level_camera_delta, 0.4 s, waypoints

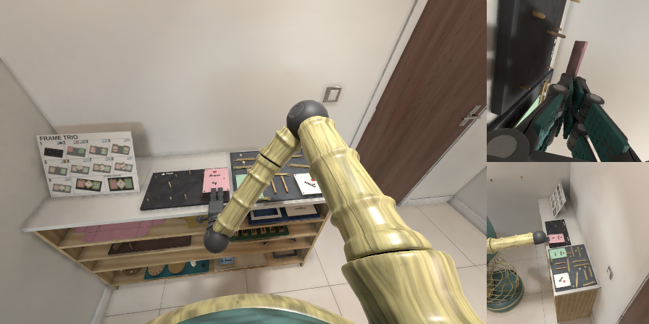R -117 632 537, -11 10 99, -1 -100 10, 2. Base. Head -9 40. Camera 724, 0 65 76, 100 0 0

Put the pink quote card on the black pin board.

R353504500500499500498 B500500500 E500500
